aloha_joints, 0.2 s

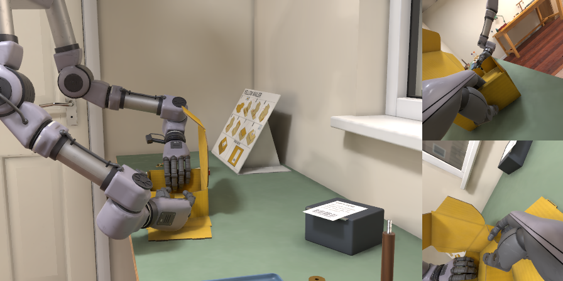R joints -2 9 58 112 -58 -15, 378 -101 868, 7 100 7, 93 -4 -36, 14, tips 15 26 124, 22 67 125, 5 43 74, -11 40 66, -27 38 59. L joints 4 4 74 56 -84 -100, 366 148 824, 0 -24 -97, 1 97 -24, 3, tips 15 -42 122, 22 -60 125, 5 -60 124, -12 -61 121, -32 -64 109. Torso joints 725. Base. Camera 365 -1242 1180, 8 98 -16, 100 -9 -1
[0.075, 0.074, 1.292, 0.977, -1.463, -1.752, 0.03, 0.015, -0.042, 0.122, 0.022, -0.060, 0.125, 0.005, -0.060, 0.124, -0.012, -0.061, 0.121, -0.032, -0.064, 0.109, -0.041, 0.157, 1.011, 1.959, -1.008, -0.267, 0.15, 0.015, 0.026, 0.124, 0.022, 0.067, 0.125, 0.005, 0.043, 0.074, -0.011, 0.040, 0.066, -0.027, 0.038, 0.059, 0.725, 0.000, 0.000, 0.000]

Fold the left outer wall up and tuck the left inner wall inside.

[0.075, 0.066, 1.278, 0.972, -1.450, -1.755, 0.00, 0.020, -0.072, 0.105, 0.020, -0.040, 0.117, 0.005, -0.051, 0.121, -0.012, -0.058, 0.120, -0.032, -0.062, 0.109, -0.089, 0.193, 1.136, 1.964, -1.010, -0.167, 0.20, 0.015, 0.027, 0.124, 0.023, 0.079, 0.127, 0.005, 0.043, 0.074, -0.011, 0.040, 0.066, -0.027, 0.038, 0.059, 0.724, 0.000, 0.000, 0.000]
